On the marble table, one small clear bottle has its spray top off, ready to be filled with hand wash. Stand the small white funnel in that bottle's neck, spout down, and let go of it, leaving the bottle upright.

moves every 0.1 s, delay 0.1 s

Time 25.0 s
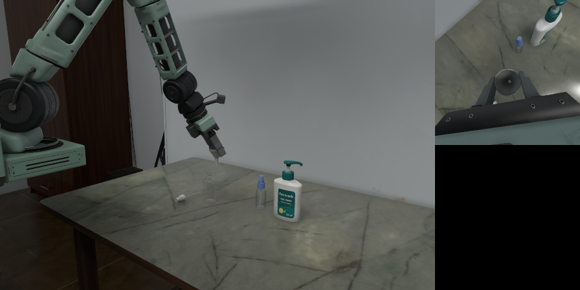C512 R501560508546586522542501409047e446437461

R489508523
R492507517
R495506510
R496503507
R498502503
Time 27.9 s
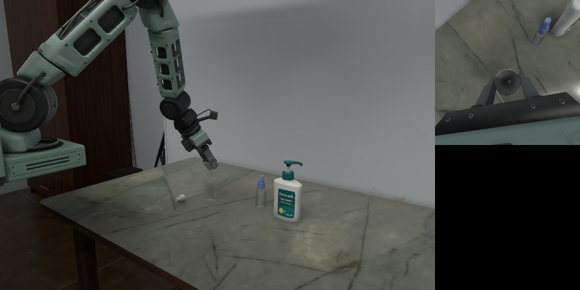C512 R497573518546586522542501409047e457447466

R499504500
R498505500
R498504500
R499502499
hold
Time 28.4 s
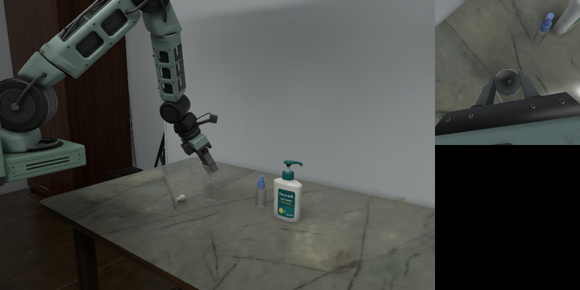C512 R497575518546586522542501409047e459449466

hold
R499499500
hold
R499499500500500500524
hold
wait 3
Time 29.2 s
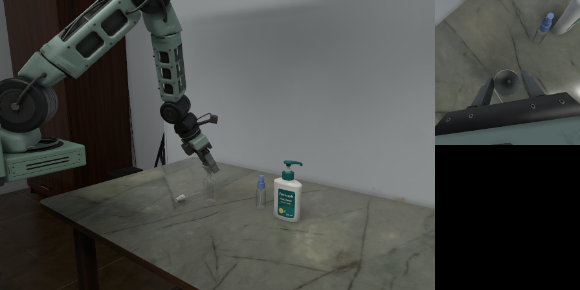C512 R497575518545586522542501409071e459450466

hold
R498498499
R496495499
R494490498500500500507
R492485497
R491478495500500500523
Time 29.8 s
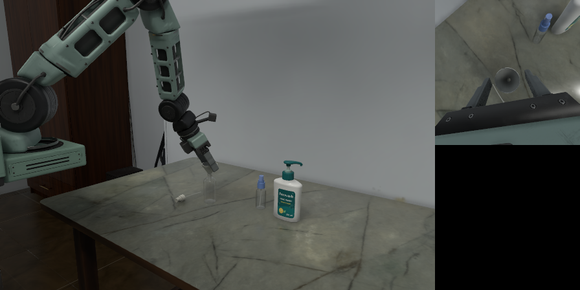C512 R495572517545586522542501409071e456447466

R489472494
R487465494500500499508
R486461494501500498500
R488458495502500497500
R490458495502500496500
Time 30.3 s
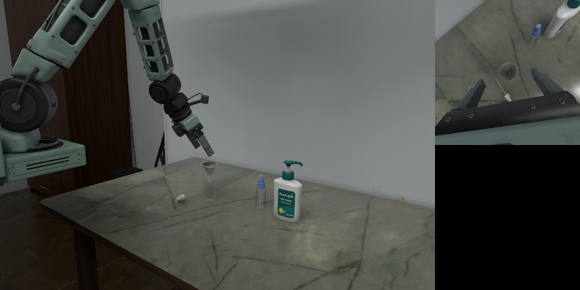C512 R490556515547585523542502409100e439433462

R492462496
R493469497501500498500
R495476499501500498500
R497484499
R498490499
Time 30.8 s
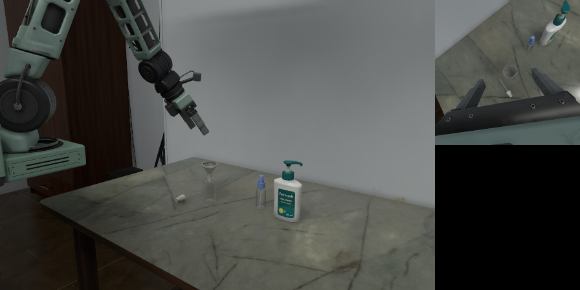C512 R487542513551582525542501409100e423425460

hold
hold
hold
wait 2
R499500499
hold
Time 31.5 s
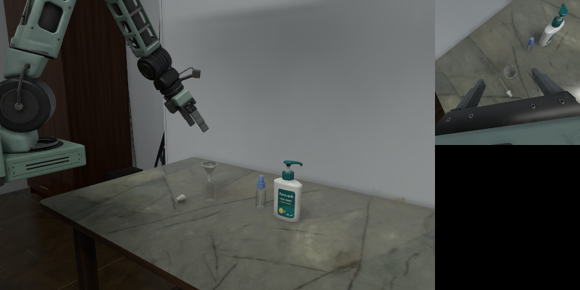C512 R487541513551582525542501409100e422425460

hold
hold
hold
hold
hold
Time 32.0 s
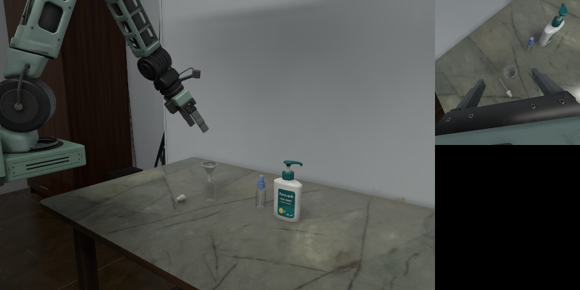C512 R487541513551583525542501409100e422425460

hold
hold
hold
hold
hold
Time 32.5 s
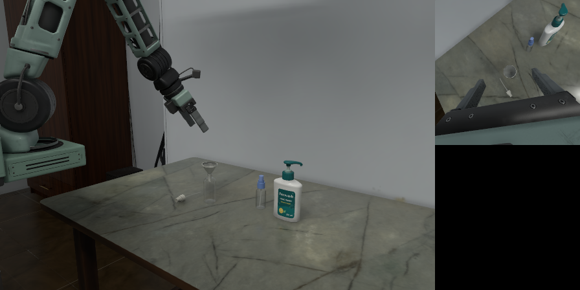C512 R487541513551583525542501409100e422425460

done
